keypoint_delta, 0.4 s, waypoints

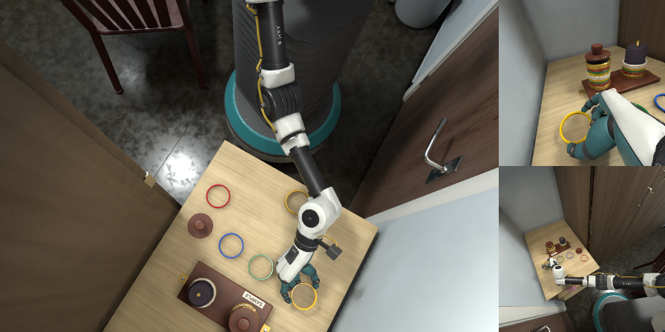R 146 1045 -68, 33 69 -64, -89 0 -46, 41, tips 15 9 125, 15 86 126, 6 44 67, -10 41 59, -22 40 54. Base. Camera 1080, 1 97 25, 100 -1 0

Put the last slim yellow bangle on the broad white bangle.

R384419542455499471475500504t501505500i500496500m500500500r500500500l500500500 B500500500
